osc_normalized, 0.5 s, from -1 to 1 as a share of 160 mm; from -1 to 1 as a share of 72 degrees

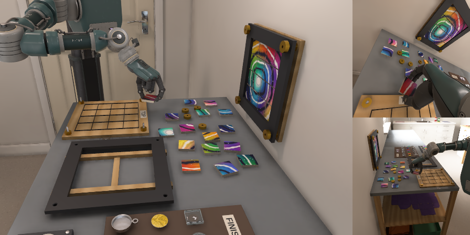R 514 -34 73, 1 1 -100, 86 52 1, 43, tips 15 18 124, 24 76 125, 6 76 125, -10 43 56, -22 42 51. Base. Camera 1249 -569 452, -66 60 -46, 66 75 2

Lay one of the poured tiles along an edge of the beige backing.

[-0.006, -0.467, -0.050, 0.001, 0.002, -0.318, 0.41, 0.000, -0.010, 0.001, 0.005, 0.007, 0.000, -0.003, 0.007, 0.001, 0.000, 0.000, 0.000, 0.000, 0.000, 0.000, 0.000, 0.000, 0.000]
